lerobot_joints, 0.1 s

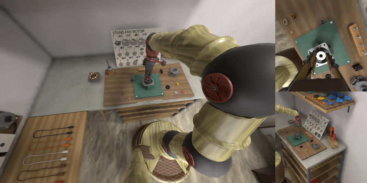R joints -15 -4 23 101 2 66 -61, 461 128 105, -12 1 -99, 96 -26 -12, 35. Torso joints 24. Camera 40 195 677, 47 1 -88, 3 -100 0
{"j1.pos": -15.1, "j2.pos": -3.7, "j3.pos": 22.9, "j4.pos": 101.2, "j5.pos": 2.4, "j6.pos": 65.9, "j7.pos": -60.7, "grip.pos": 27, "t1.pos": 24.4}

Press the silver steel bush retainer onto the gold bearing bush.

{"j1.pos": -15.1, "j2.pos": -3.6, "j3.pos": 23.3, "j4.pos": 101.6, "j5.pos": 2.4, "j6.pos": 65.2, "j7.pos": -60.8, "grip.pos": 23, "t1.pos": 24.4}
